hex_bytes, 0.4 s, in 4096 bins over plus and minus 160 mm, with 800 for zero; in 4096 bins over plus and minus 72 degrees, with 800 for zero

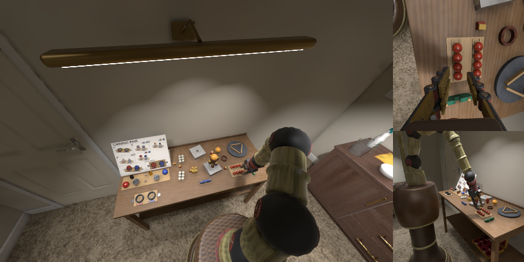R 374 959 518, -2 95 30, -24 -29 93, 34. Camera 1057, 0 71 71, 100 0 0

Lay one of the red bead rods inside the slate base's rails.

8158198A07F782980DBD6
